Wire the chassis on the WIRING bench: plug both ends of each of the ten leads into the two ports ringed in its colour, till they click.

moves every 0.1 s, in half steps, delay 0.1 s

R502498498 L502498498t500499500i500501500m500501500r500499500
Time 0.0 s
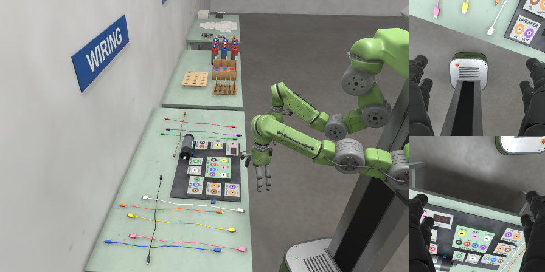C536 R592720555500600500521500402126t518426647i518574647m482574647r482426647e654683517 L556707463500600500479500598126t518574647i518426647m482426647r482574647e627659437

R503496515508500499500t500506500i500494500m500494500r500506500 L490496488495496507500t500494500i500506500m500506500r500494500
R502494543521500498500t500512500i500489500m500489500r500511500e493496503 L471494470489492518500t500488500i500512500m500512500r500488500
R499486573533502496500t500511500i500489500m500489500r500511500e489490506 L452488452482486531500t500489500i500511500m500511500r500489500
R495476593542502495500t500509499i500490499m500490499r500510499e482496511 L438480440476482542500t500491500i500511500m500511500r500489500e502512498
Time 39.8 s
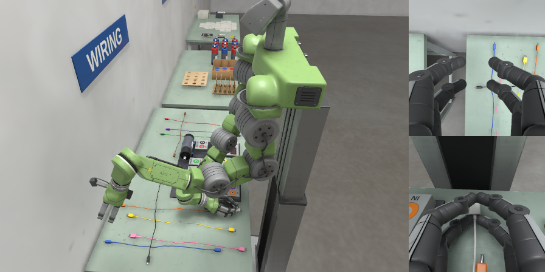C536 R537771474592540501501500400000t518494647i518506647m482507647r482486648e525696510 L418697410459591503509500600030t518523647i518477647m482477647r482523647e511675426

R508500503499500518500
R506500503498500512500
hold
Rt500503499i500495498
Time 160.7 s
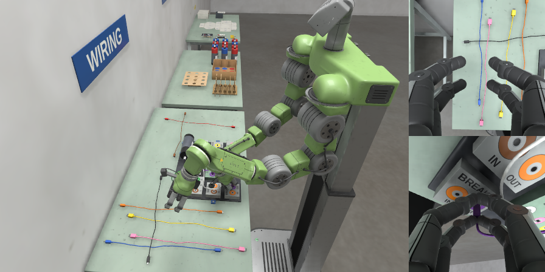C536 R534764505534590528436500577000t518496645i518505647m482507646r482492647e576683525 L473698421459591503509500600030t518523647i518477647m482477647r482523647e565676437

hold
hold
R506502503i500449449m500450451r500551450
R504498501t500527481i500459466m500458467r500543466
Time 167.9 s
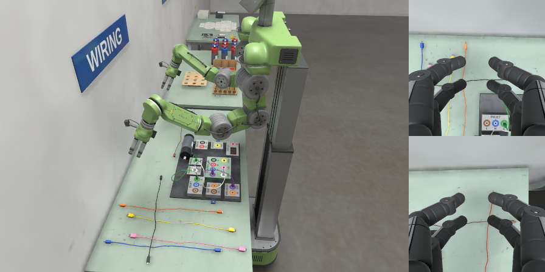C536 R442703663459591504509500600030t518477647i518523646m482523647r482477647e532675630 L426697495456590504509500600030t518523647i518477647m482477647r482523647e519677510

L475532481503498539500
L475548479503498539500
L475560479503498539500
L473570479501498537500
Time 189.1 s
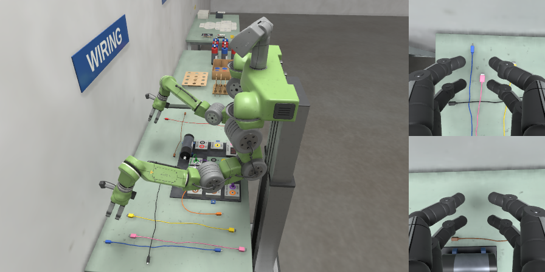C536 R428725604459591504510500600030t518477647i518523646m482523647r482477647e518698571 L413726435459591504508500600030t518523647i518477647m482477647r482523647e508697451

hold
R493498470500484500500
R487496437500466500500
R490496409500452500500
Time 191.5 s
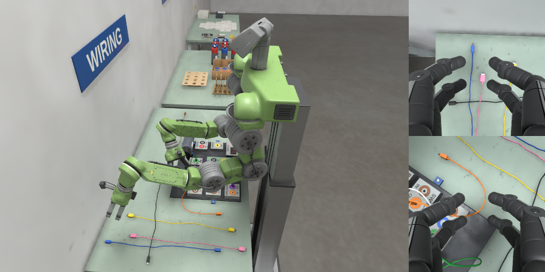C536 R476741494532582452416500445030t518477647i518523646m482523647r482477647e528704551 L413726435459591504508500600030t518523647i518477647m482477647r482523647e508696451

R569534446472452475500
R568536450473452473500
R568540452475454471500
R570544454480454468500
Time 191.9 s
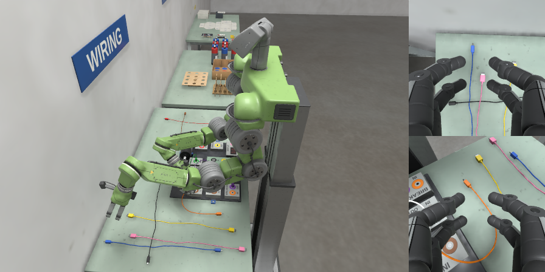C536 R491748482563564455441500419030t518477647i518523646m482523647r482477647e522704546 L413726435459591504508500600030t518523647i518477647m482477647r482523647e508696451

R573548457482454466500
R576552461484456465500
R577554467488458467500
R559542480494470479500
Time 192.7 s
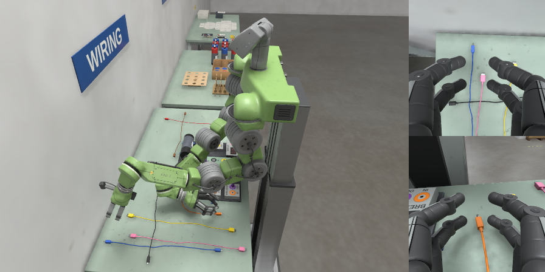C536 R514763472594530485484500401030t518477647i518523646m482523647r482477647e507705524 L413726435459591504508500600030t518523647i518477647m482477647r482523647e508696451

R502498502
hold
hold
R487482504501508508500
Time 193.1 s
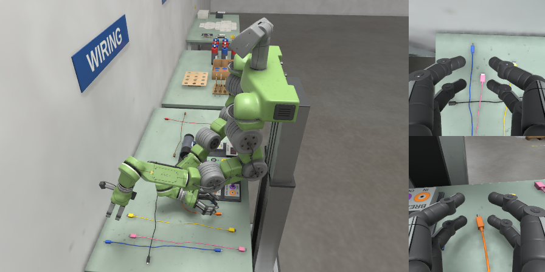C536 R514763472594531484483500401030t518477647i518523646m482523647r482477647e507705525 L413726435459591504508500600030t518523647i518477647m482477647r482523647e508696451

R470462509501518514500 L502498502
R454444516506530521500e534494557
R445434524509538528500 Le496504499
R440432530513542531500
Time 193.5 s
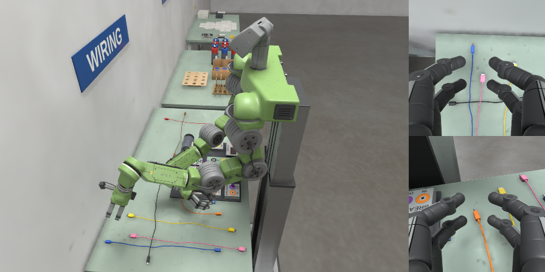C536 R508756473588540474471500404030t518477647i518523646m482523647r482477647e512704532 L413726435459591504508499600030t518523647i518477647m482477647r482523647e508696451

R439438532515542531500
R441444536519544530500
R442448538521544528500
R443452542522544524500
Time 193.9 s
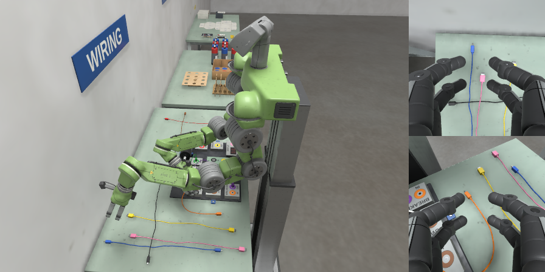C536 R492742480560565453439500421030t518477647i518523646m482523647r482477647e522702544 L413726435459591504508500600030t518523647i518477647m482477647r482523647e508697451

R445456547524544523500e524496523
R444460551527544521500e519500516
R444462553527546519500e510502512 Le498502500
R441466556526548515500e502500509 Le500496500
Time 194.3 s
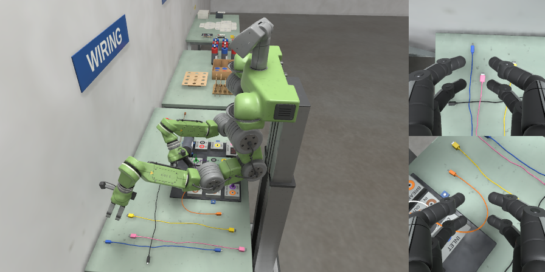C536 R478733490531582451416500446030t518477647i518523646m482523647r482477647e528701550 L413726435459591504508500600030t518523647i518477647m482477647r482523647e507697451

R440470562524550511500e499494506
R438470570521552508500
R437470576513552505500
R436472582508554501500
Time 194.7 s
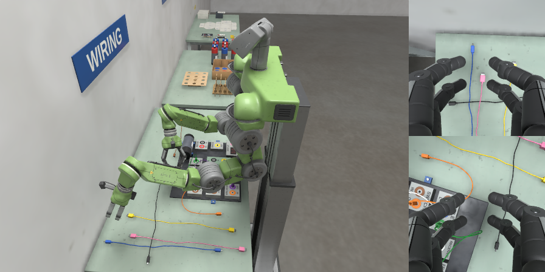C536 R464727504508590458402499481030t518477647i518523646m482523647r482477647e528699552 L413726435459591504508500600030t518523647i518477647m482477647r482523647e508697451

R437476588504556501500
R439478590500558500500
R440480593500556500500
R444484595500556500500
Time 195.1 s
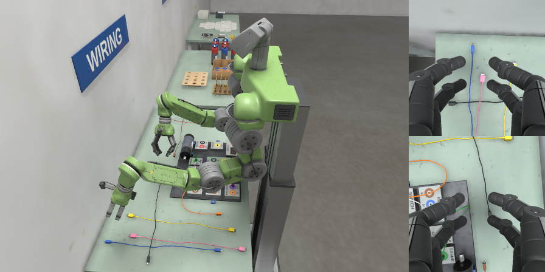C536 R450722523491591460403500523030t518477647i518523646m482523647r482477647e526697555 L413726435459591504508500600030t518523647i518477647m482477647r482523647e508697451

R447488598500558500500
R451490599502558502500
R455494601502558502500
R458496604502556500500
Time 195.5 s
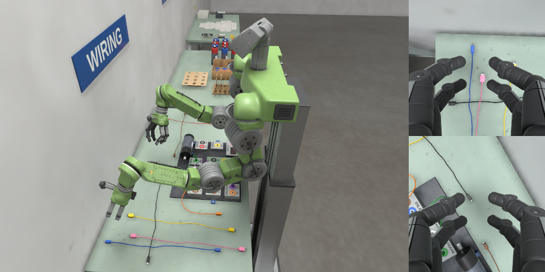C536 R438719544475591467421500561030t518477647i518523646m482523647r482477647e523695559 L413726435459591504508500600030t518523647i518477647m482477647r482523647e508697451

R460500607500556500500
R466502608500558502500
R471506611502558502500
R477510612502556500500
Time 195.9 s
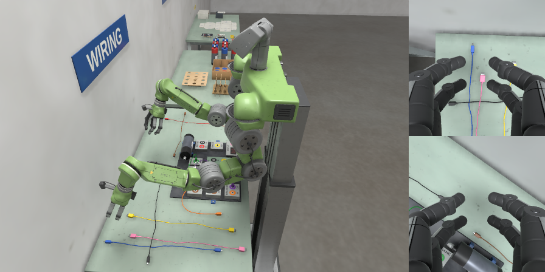C536 R430719568464591480453501588030t518477647i518523646m482523647r482477647e520695563 L413726435459591504508500600030t518523647i518477647m482477647r482523647e508697451

R485516613502556500500
R495522617502558500500
R502524612502554500500
R507520583502540500500
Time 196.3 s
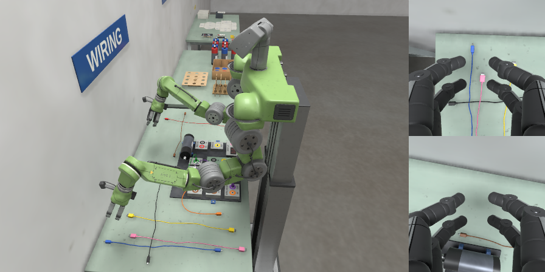C536 R427723593460591496493501600030t518477647i518523646m482523647r482477647e518696568 L413726435459591504508500600030t518523647i518477647m482477647r482523647e508697451

R507514550502524502500
R506508521
R503502505500504500500
Re482544507
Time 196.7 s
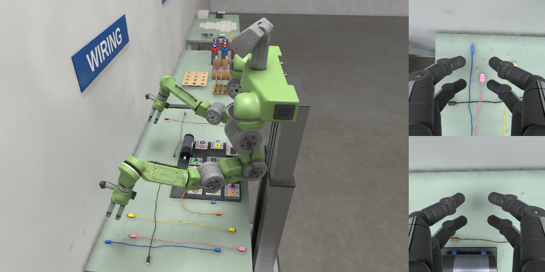C536 R428726603459591503509500600030t518477647i518523646m482523647r482477647e518697571 L413726435459591504508500600030t518523647i518477647m482477647r482523647e508697451

hold
hold
R502500498
R502496498 L502494500
R502484498e498486500 L502484500e498486500
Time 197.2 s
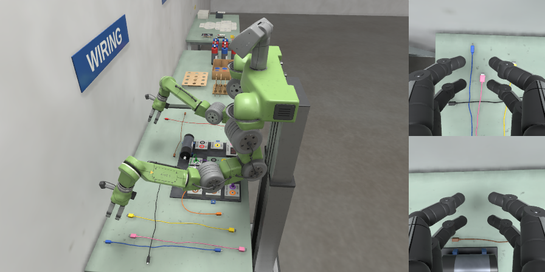C536 R427726603459591503509501600030t518477647i518523646m482523647r482477647e518697571 L413726435459591504508500600030t518523647i518477647m482477647r482523647e508697451

R502468500e498470500 L502468500e498470500
R502454500e498458502 L504454499e498458500
R504448501e498454502 L504448499e498454500
R502450498e498454500 L502450500e498454500
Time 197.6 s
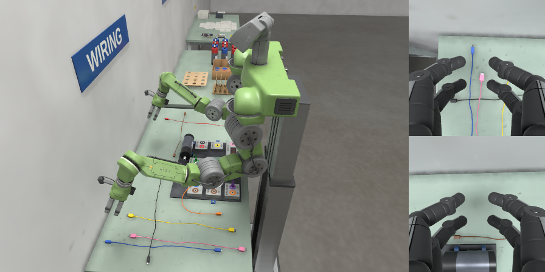C536 R427718603459591503509501600030t518477647i518523646m482523647r482477647e518691571 L413718435459591504508500600030t518523647i518477647m482477647r482523647e508691451

R502454498e498454500 L502454500e498454500
R502452500e498454500 L502454500e498454500
R502454500e498454500 L502454500e498454500
R502454500e498456500 L502454500e498454500
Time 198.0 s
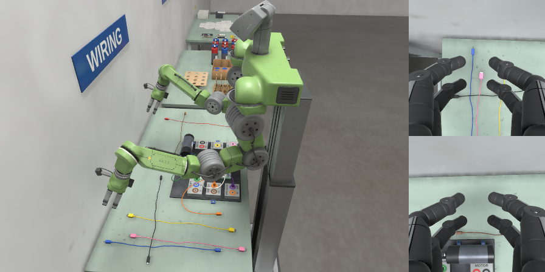C536 R427708603459591503509501600030t518477647i518523646m482523647r482477647e518681571 L413708435459591504508500600030t518523647i518477647m482477647r482523647e507681451

R502456498e498458500 L502458498e498456500
R502464498e500460500 L502464498e500462500
R502480498e502472498 L502478500e500474500
hold
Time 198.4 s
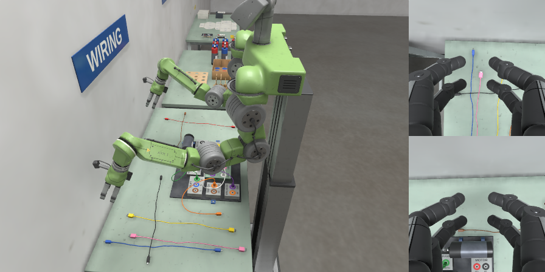C536 R427700603459591503509501600030t518477647i518523646m482523647r482477647e518672571 L413700435459591504508500600030t518523647i518477647m482477647r482523647e508672451

hold
hold
hold
hold
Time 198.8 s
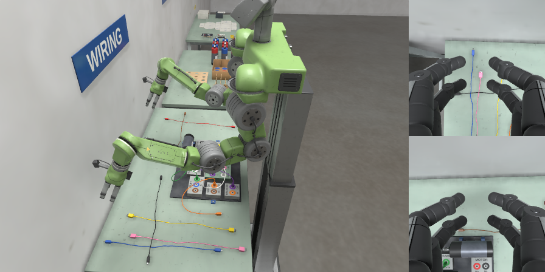C536 R427700603459591503509501600030t518477647i518523646m482523647r482477647e518670570 L412700435459591504508500600030t518523647i518477647m482477647r482523647e508671451

L504498499 B500504500
B500514500
B500528500
B500540500
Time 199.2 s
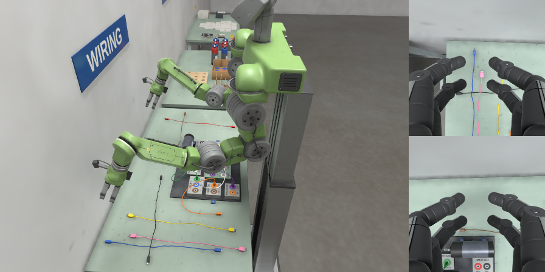C536 R427700601459591503509501600030t518477647i518523646m482523647r482477647e518670568 L413699433459591503508500600030t518523647i518477647m482477647r482523647e508671449

B500548500
B500552501
R503496496502500500500 B500550501
B500543500
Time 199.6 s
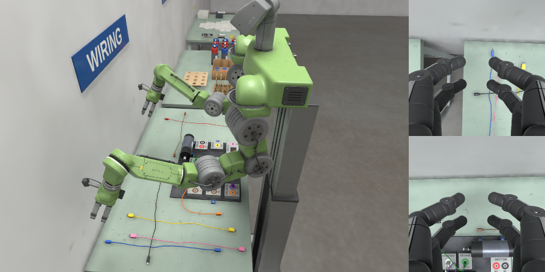C536 R425699577459591503509500600030t518477647i518523646m482523647r482477647e516670549 L411700409459591504508499600030t518523647i518477647m482477647r482523647e506671429

B500531499
B500517500
hold
hold
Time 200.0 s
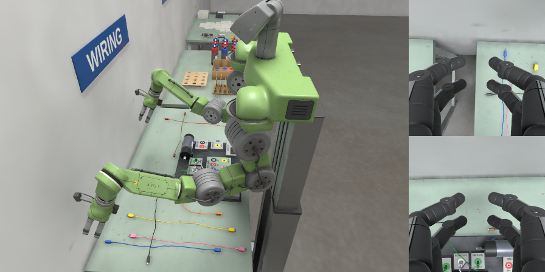C536 R424699566459591504509500600030t518477647i518523646m482523647r482477647e515670535 L410700398459591504508499600030t518523647i518477647m482477647r482523647e505671416

hold
hold
hold
hold
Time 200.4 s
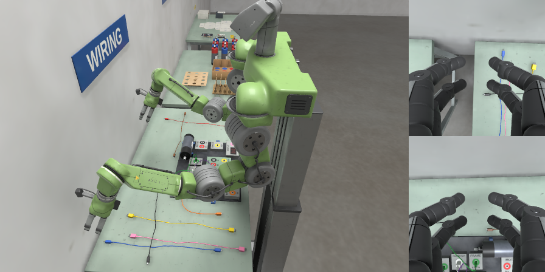C536 R424700569459591503509500600030t518477647i518523646m482523647r482477647e515670535 L410699401459591503508500600030t518523647i518477647m482477647r482523647e505671416

hold
hold
hold
hold
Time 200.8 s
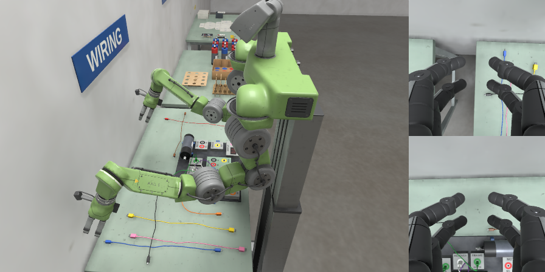C536 R424699567459591504509500600030t518477647i518523646m482523647r482477647e515670535 L410700399459591504508499600030t518523647i518477647m482477647r482523647e505671416

L503480529500514500500e493500503
Re498500502 L504462554500532500500e487498506
Re498496500 L511456573500546500500e486500510
L521460585500554500500e492494513
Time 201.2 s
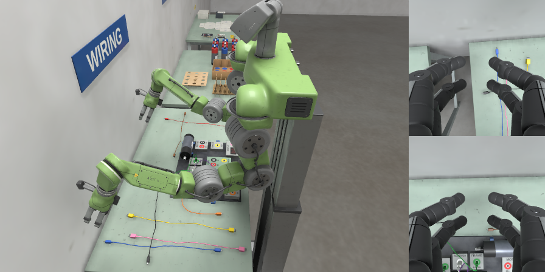C536 R424700568459591504509500600030t518477647i518523646m482523647r482477647e515671535 L410695407460591509523500597030t518523647i518477647m482477647r482523647e504671416

L530472589500556500500
L537484586500558500500
L544496581500558498500
L549504576502558498500
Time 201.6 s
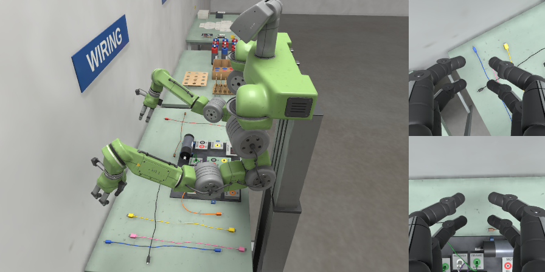C536 R424700568459591504509500600030t518477647i518523646m482523647r482477647e515670535 L417690426467591524560501580030t518523647i518477647m482477647r482523647e505669419

L556516571502560498500
L559522568500560498500
L563528565500558498500
L566532563502558498500
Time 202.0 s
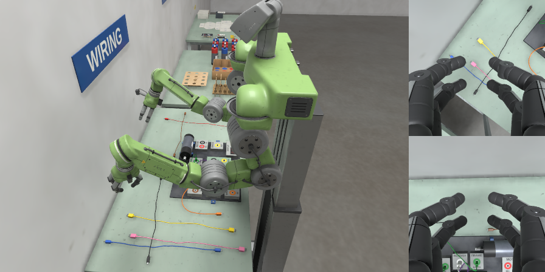C536 R424700567459591504509500600030t518477647i518523646m482523647r482477647e515670535 L428693441480592535588501548030t518523647i518477647m482477647r482523647e510670422

L570538560502558498500
L573542558500558498500
L573548554500558498500
L576552551502558498500
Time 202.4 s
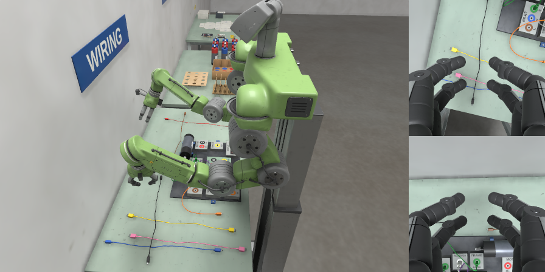C536 R424700568459591504509500600030t518477647i518523646m482523647r482477647e515670535 L443702454497592540600501507030t518523647i518477647m482477647r482523647e516672424

L579554547502558498500
L579556543502558498500
L579560537509556496500
L578560531516554491500
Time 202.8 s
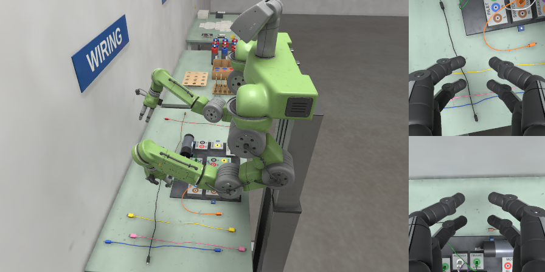C536 R424700568459591504509500600030t518477647i518523646m482523647r482477647e515670535 L460714464514591539594500465030t518523647i518477647m482477647r482523647e524676426

L573560526521552488500
L569558523523550484500
L568558519524548478500
L566560516523546476500
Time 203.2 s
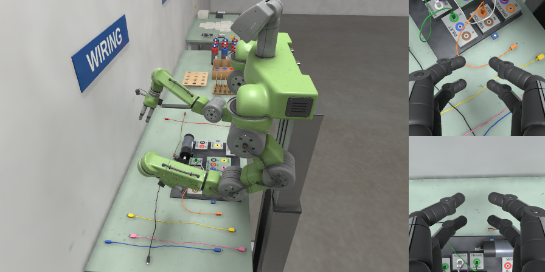C536 R424700568459591504509500600030t518477647i518523646m482523647r482477647e515670535 L474725469535584542577500436030t518523647i518477647m482477647r482523647e527680425

L567562512521544473500e472500509
Re498506502 L565564510522544471500e461494515
Re496510501 L564566508518544469500e447490523
L566568506514542468500e442500530
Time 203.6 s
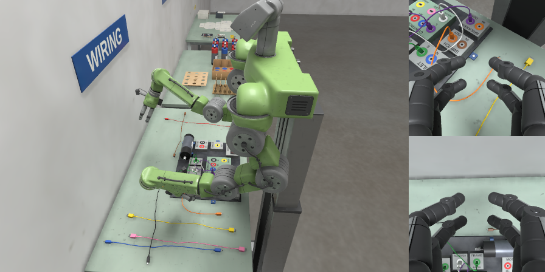C536 R424700568459591504509500600030t518477647i518523646m482523647r482477647e515670535 L491740473568564536547500412030t518523647i518477647m482477647r482523647e521680428

L567570502512542468500e437512535
L569574499510542467500
Re500492500 L566570494506540469500e467518526
L557562490503534474500
